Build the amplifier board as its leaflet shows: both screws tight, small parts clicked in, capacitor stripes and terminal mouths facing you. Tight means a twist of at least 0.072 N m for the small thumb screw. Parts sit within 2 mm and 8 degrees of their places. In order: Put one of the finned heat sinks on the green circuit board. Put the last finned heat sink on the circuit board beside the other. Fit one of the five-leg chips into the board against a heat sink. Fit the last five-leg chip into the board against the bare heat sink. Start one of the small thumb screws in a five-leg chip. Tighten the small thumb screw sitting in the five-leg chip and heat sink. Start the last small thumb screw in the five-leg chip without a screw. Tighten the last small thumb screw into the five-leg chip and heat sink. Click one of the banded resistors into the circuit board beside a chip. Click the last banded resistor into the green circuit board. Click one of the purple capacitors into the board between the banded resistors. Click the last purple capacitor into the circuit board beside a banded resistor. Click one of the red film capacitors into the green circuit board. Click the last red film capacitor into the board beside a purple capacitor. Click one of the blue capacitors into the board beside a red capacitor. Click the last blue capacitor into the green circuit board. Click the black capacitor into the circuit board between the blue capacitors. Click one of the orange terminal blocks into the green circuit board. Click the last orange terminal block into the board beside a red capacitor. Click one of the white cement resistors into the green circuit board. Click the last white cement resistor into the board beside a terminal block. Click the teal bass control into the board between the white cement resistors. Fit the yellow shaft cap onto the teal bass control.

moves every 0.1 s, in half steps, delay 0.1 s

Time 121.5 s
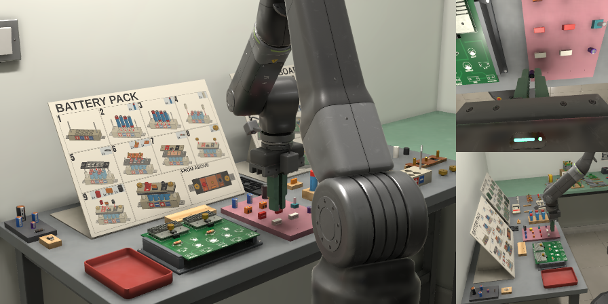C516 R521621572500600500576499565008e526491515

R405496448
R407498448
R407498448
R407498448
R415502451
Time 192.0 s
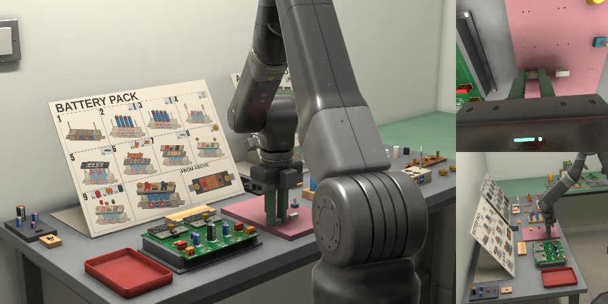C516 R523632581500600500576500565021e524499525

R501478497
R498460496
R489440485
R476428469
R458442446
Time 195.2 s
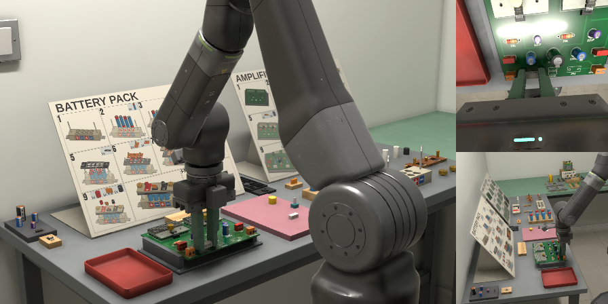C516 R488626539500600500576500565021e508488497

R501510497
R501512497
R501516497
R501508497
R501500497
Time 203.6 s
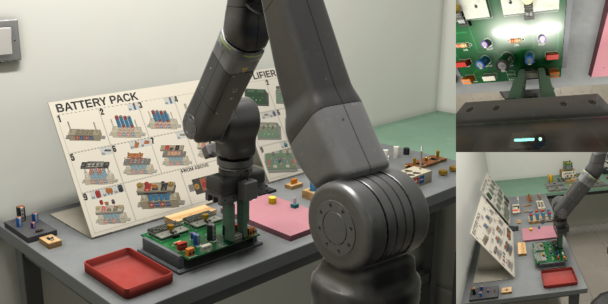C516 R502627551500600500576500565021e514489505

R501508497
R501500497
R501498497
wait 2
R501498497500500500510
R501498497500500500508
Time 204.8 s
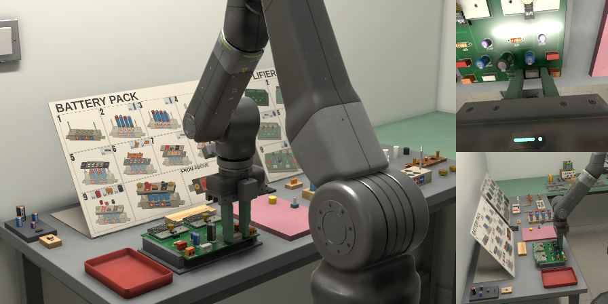C516 R502626551500600500576500565029e514488504

R508442508
R520450527
R537476558
R547498578500500500492
R550506583
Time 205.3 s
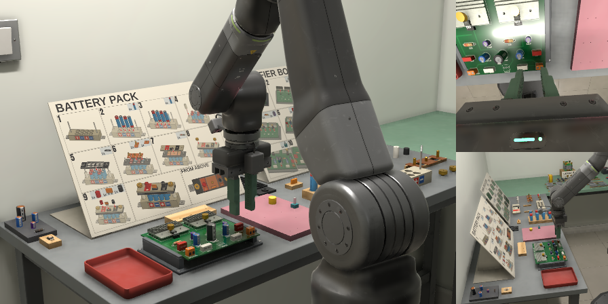C516 R507615558500600500576500565029e521485501

R549506582
R551508581
R551508581
R550506579
R550506579
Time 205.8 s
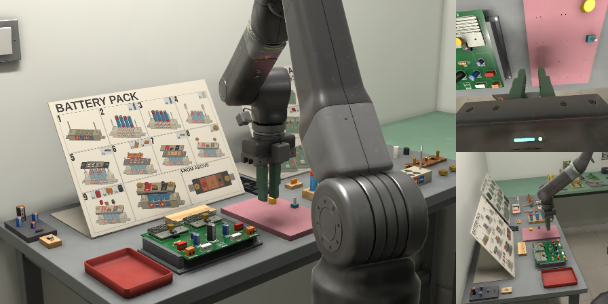C516 R520617581499600500576501565021e526492517

R548508580
R546512574
R540514566
R530518546
R515522520
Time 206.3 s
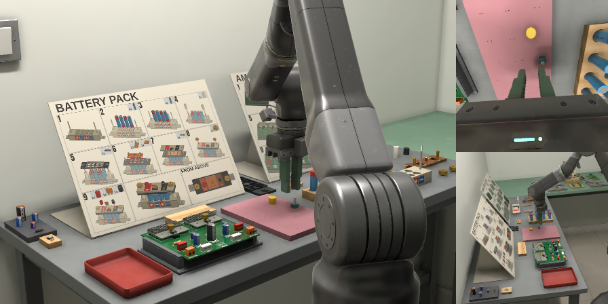C516 R533621602499600500576501565021e531502531

R504518505
hold
R499500498
hold
hold
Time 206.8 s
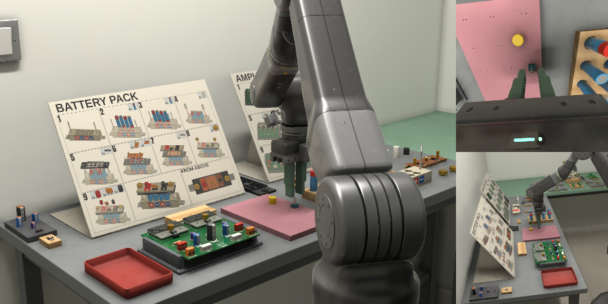C516 R535625605500600500576500565021e532506535

R501514497
R501528497
R499530498
R499524498
R499514498
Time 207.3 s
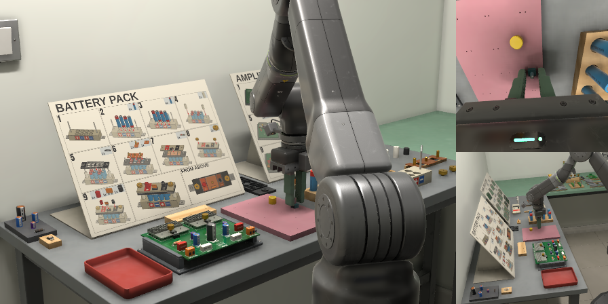C516 R535631606500600500576500565021e531509538

hold
hold
R501498497500502500479
hold
R501498497500500500500
hold
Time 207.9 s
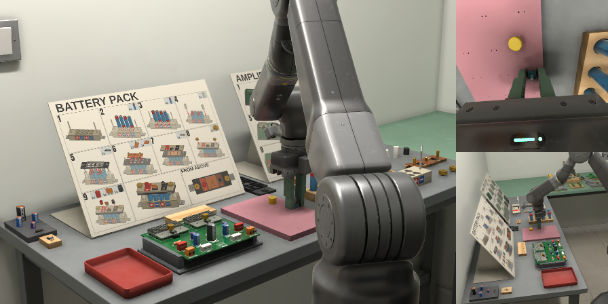C516 R535632606500600500576500565021e531509538

hold
hold
R499494498
R499480498
R500462496
R495440489
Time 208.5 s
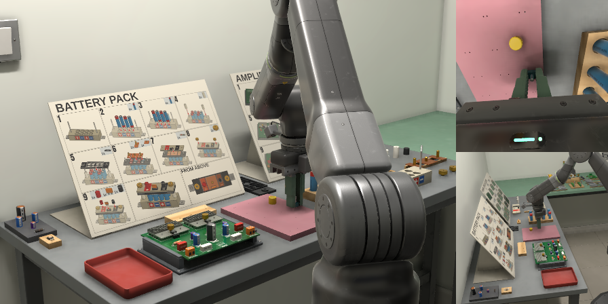C516 R535630606500600500576500565013e531508537

R486428476
R469440450
R454462426
R445480414
R444490413
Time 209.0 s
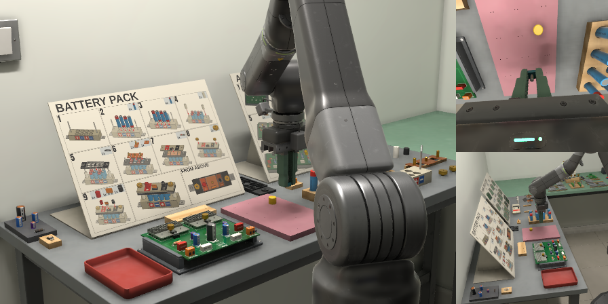C516 R528615595500600500576500565013e529497524

R444496413
R444496411
R444494411
R444494413
R444496413
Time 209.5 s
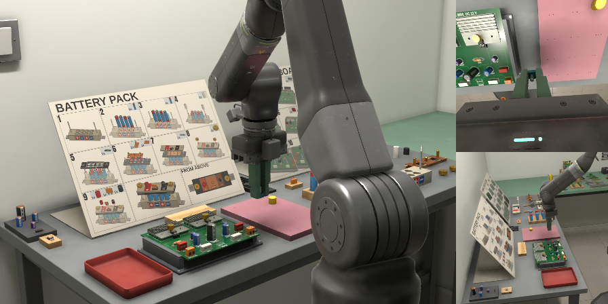C516 R513614572500600500576500565013e523488508

R444496413
R444498411
R448506416
R466530443
R485554474
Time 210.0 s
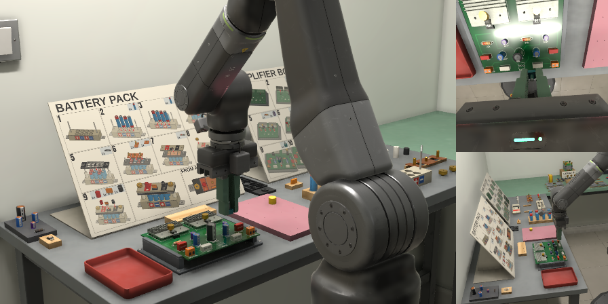C516 R497614548500600501576499565013e518483494

R494554492
R497538499
R502518499
hold
R501498497
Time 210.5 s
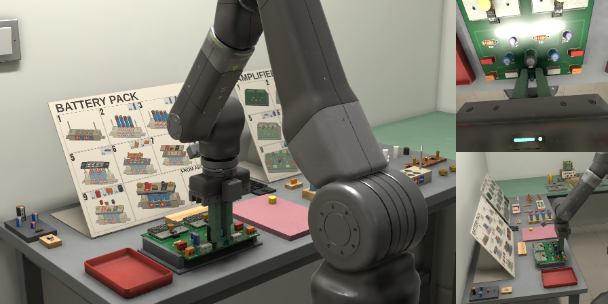C516 R495625545500600500576500565013e512487500

hold
hold
R502502499500498500500
R500504500
R500504500
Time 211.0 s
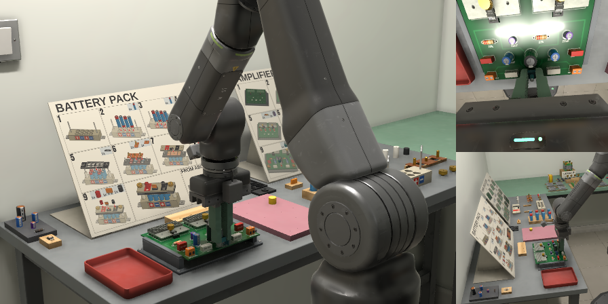C516 R495626545500600500576500565013e512487500

R501506497
R501508497
R501512497
R501514497
R501516497
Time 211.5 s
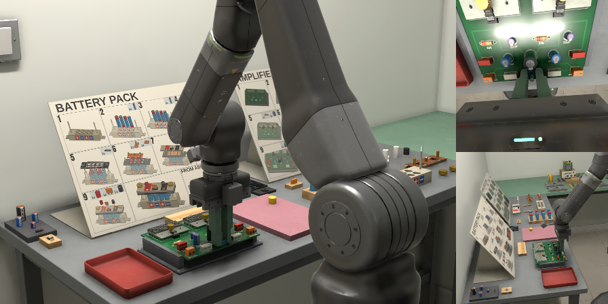C516 R495627545500600500576500566013e511488501

R501508497
R501500497
R501498497
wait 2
R501498497500500500510
R501498497500500500508
hold
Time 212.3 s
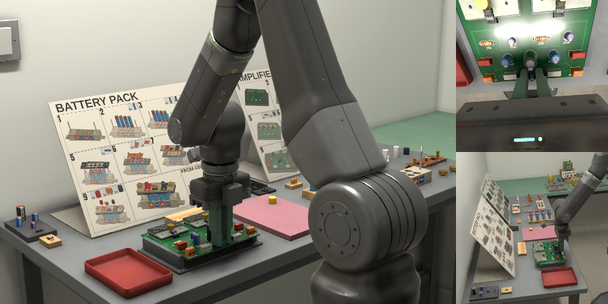C516 R495627545500600500576500566013e511488501

hold
hold
hold
R500490500
R499472498
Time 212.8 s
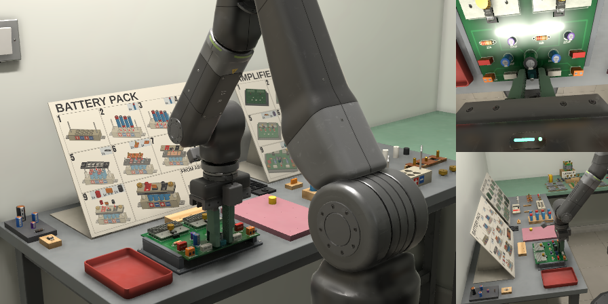C516 R495627545500600500576500566021e511488501

R502452499
R503432503
R513438525
R525466561
R535494585500500500504
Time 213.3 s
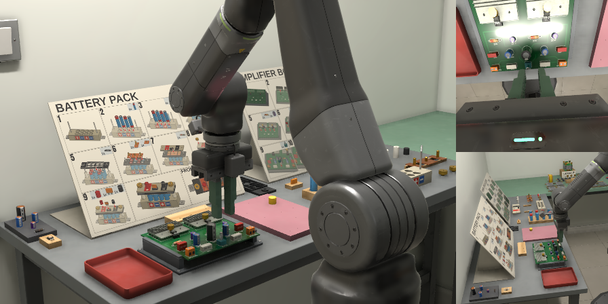C516 R497613549500600500576500566021e518483494

R538504592
R538506592
R540506592
R539506590
R537504591
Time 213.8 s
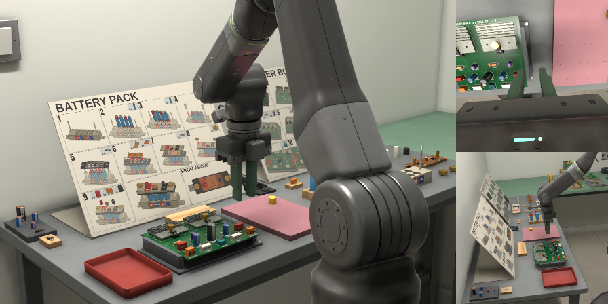C516 R507614575499600500575501566025e520489509

R537504591
R537506591
R539508590
R538510588
R533520579
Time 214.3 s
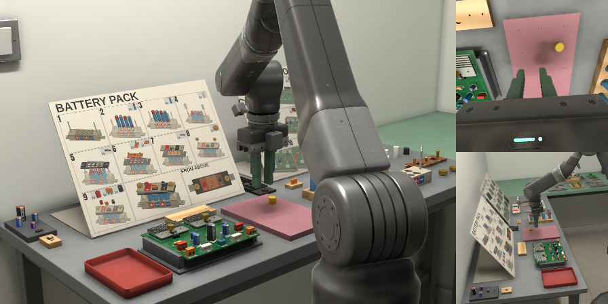C516 R518617600499600500575501566025e524500526

R526536563
R516540539
R509536516
R503522501
R499508498
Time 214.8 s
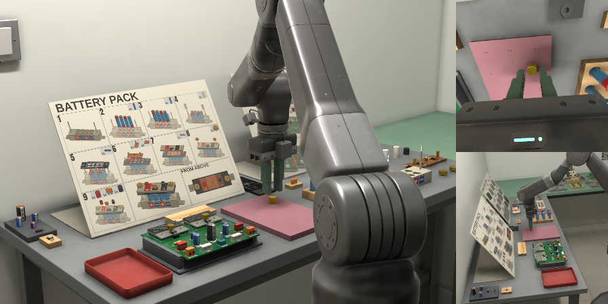C516 R523626613500600500575501566025e525511538

hold
hold
R500498496
R500504496
R501514497
R501520497
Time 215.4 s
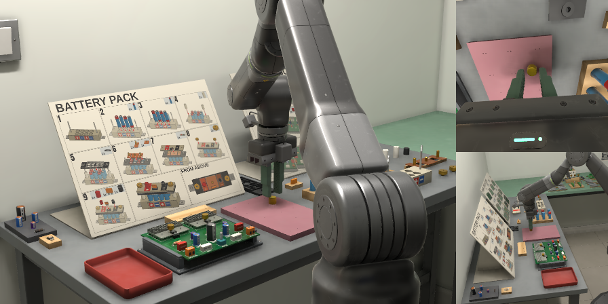C516 R523627613500600500575500566025e525512539

R501518497500502500500
R501510497
hold
R499500498
R499498498500500500483
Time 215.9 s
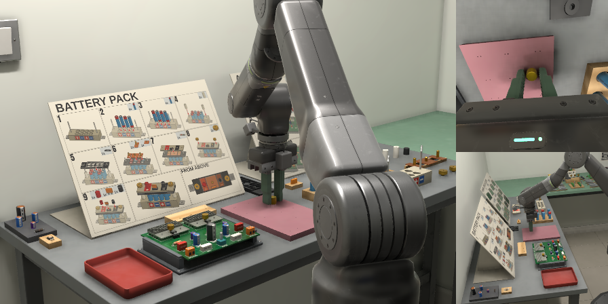C516 R523631613500600500576500565025e525514541

hold
hold
hold
hold
hold
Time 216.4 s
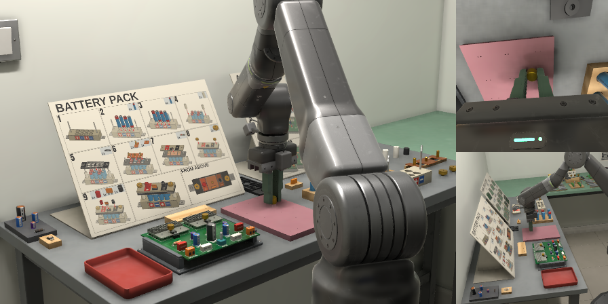C516 R523631613500600500576500565017e525514541

R501496497
R501480497
R500460494
R492440480
R484432461
R475446435
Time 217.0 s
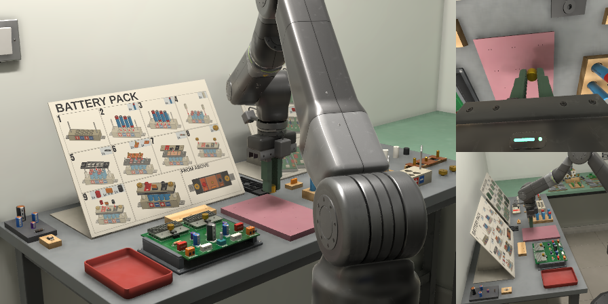C516 R522622610500600500576500565017e525509537

R467470410
R461488401
R459494400
R459496400
R461496399
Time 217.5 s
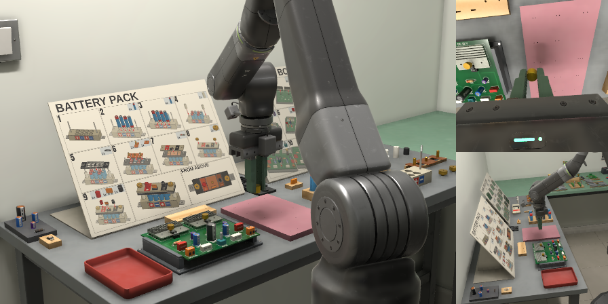C516 R512616586500600500576500565017e522495520

R463498399
R461498399
R461498399
R461498401
R464502409
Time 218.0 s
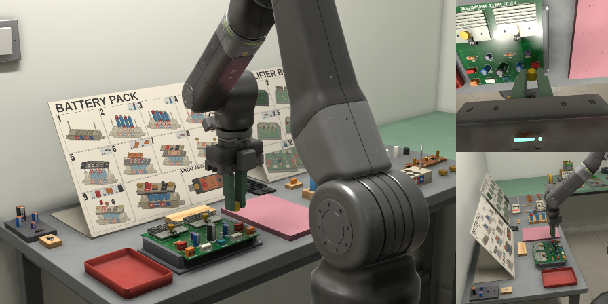C516 R500615556500600500576500565017e518485500

R470508422
R480518452
R492524482
R498518496
hold
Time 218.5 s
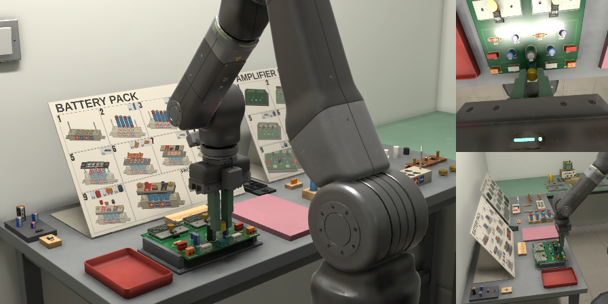C516 R495620544500600500576500565017e515485495

R502500499
hold
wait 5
R500502500
R500506500
R500508500
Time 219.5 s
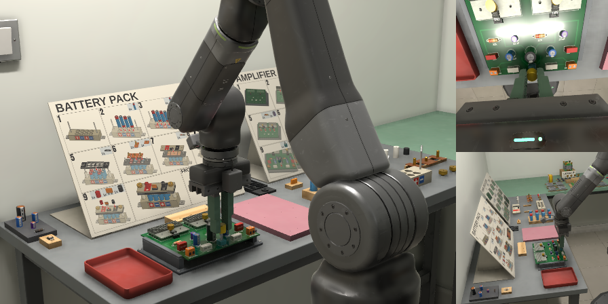C516 R495621545500600500576500565017e514485497

R502510499
R502510499
R501510497
R501510497
R501510497
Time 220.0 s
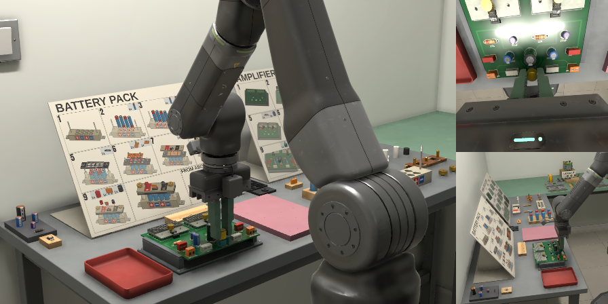C516 R495623545500600500576500565017e513486498

R502512499
R502514499
R502508499
R502502499
R502500499
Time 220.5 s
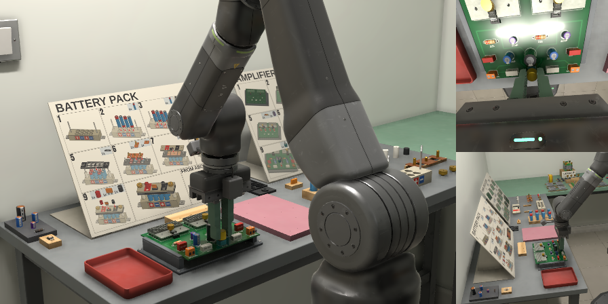C516 R495624545499600500576500565017e513487499

hold
hold
R502500499500500500510
R502500499500500500508
hold
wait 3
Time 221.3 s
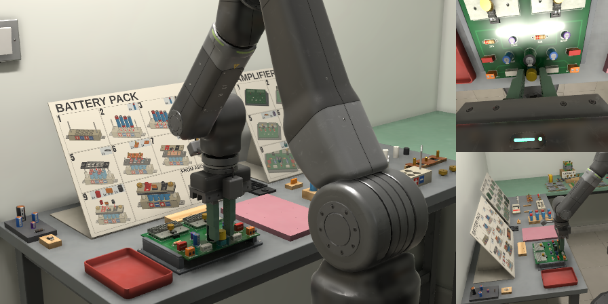C516 R495624545500600500576501565025e513487499

R499490498
R499472498
R501450497
R503428497
R507414491500500500540
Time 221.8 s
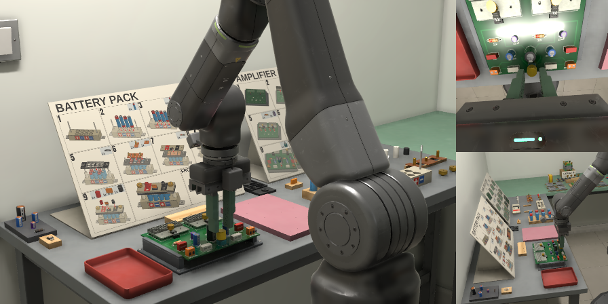C516 R495618545500600500576500565025e516484495

R515408483500500500540
R521412476500500500540
R525422470500500500540
R523440473499500498540
R518460480499500498540
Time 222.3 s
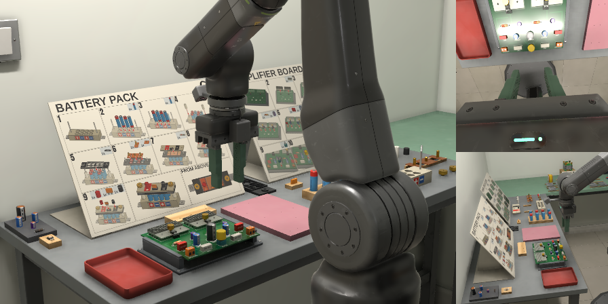C516 R499594540499600500576500565052e531476477

R508478488500500500540
R504490494500500500540
R501498497500500500522
hold
hold
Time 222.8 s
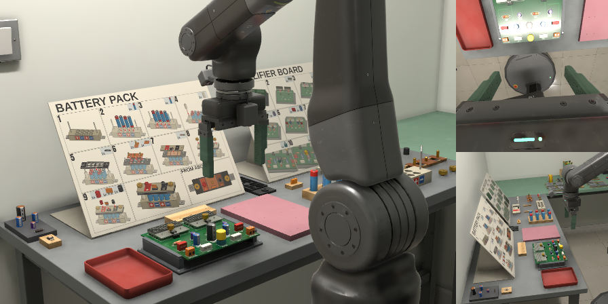C516 R502589537500600500576500565110e536474471

hold
hold
hold
hold
hold
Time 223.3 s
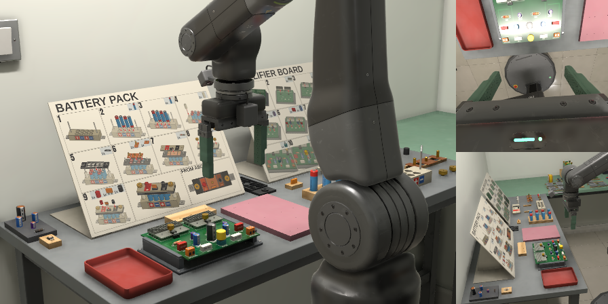C516 R502589537500600500576500565110e536474471

hold
hold
hold
hold
hold
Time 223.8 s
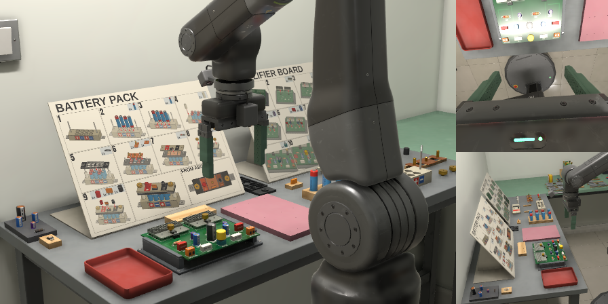C516 R502589537500600500576500565110e536474471

done
